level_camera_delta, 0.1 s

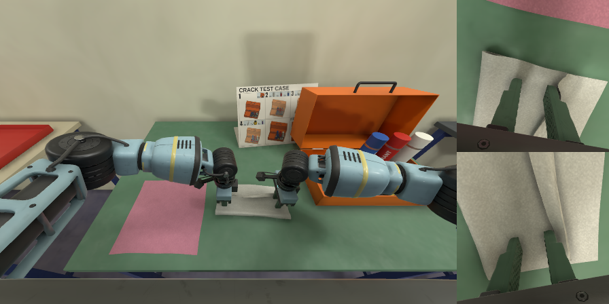R 185 535 286, -1 100 2, 0 -2 100, 26. L -14 535 294, -1 100 1, 1 -1 100, 26. Base. Head 0 44. Camera 549, 0 69 72, 100 0 0

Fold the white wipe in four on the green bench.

R501502503500500500506 L500502503500500500506 B500500500 E500500
